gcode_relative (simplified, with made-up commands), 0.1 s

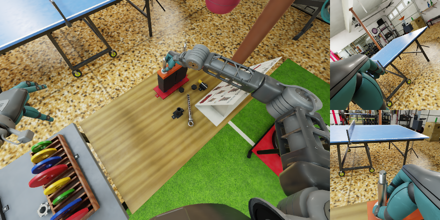R 662 -134 225, 6 52 -86, 100 -9 2, 4, tips 24 30 123, 17 54 121, 7 45 63, -10 43 56. L 502 340 367, 39 -1 -92, -92 0 -39, 96, tips 15 12 123, 21 -106 124, 4 -106 125, -13 -107 122. Base. Head -15 68. Camera 217 -16 753, 36 -10 -93, -26 -97 0

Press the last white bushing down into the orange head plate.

T1 G91 G1 X1.0 Y-0.4 Z8.4 A0.0 B0.0 C0.0 S1.0
T1 M100 (thumb) 3.1 -5.5 1.0
T1 M100 (index) 0.0 2.1 -0.1
